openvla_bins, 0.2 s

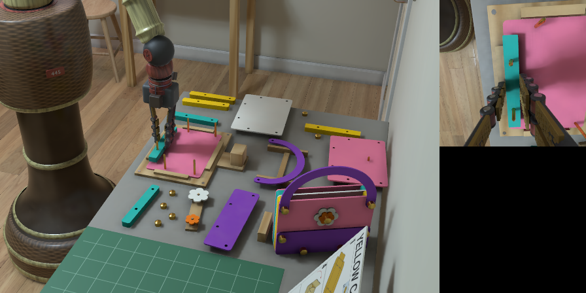R -165 -26 1655, -2 82 58, 96 18 -23, 23. Base. Camera 973, 0 -82 -57

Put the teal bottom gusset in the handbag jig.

128 130 129 128 128 128 42 128 128 128
